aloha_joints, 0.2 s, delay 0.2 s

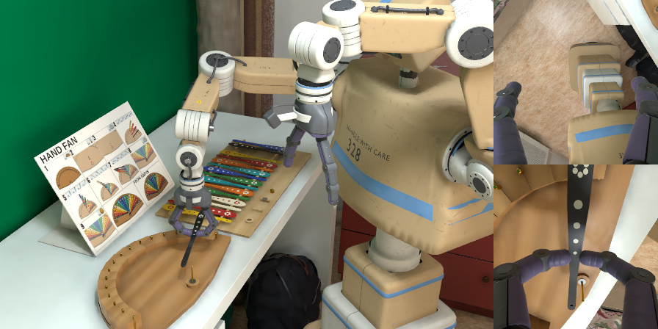R joints 100 29 -113 89 -71 6 5, 432 -259 806, 0 0 -100, -82 57 0, 8, tips 0 -13 130, 0 11 131. L joints 165 0 -144 84 -51 77 -106, 373 168 1168, 0 0 -100, 0 -100 0, 126, tips 0 75 146, 0 -74 147. Torso joints 437. Base. Camera 887 960 1678, -39 -80 -46, -90 45 0
[2.876, 0.001, -2.513, 1.467, -0.895, 1.340, -1.847, 1.00, 0.000, 0.075, 0.146, 0.000, -0.074, 0.147, 1.742, 0.504, -1.971, 1.554, -1.233, 0.112, 0.084, 0.06, 0.000, -0.013, 0.130, 0.000, 0.011, 0.131, 0.437, 0.000, 0.000, 0.000]

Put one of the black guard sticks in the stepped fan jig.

[2.876, 0.001, -2.513, 1.467, -0.895, 1.340, -1.847, 1.00, 0.000, 0.075, 0.146, 0.000, -0.074, 0.147, 1.739, 0.505, -1.961, 1.597, -1.237, 0.097, 0.116, 0.00, 0.000, -0.007, 0.127, 0.000, 0.002, 0.125, 0.437, 0.000, 0.000, 0.000]
